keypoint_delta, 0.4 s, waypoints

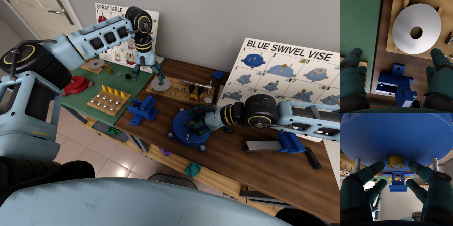R 84 393 228, -65 70 29, -40 0 -92, 39, tips 19 -27 131, 19 28 131, -19 26 131, -19 -26 131. L -101 360 451, 0 100 -1, 99 0 -16, 112, tips 19 66 131, 19 -66 131, -19 -66 131, -19 66 131. Base. Camera 454, 0 83 56, 100 0 0

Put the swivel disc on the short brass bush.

R501500500497500496500499504t500500500i500500500m500500500r500500500 L553536531500499503499499501 B500500500
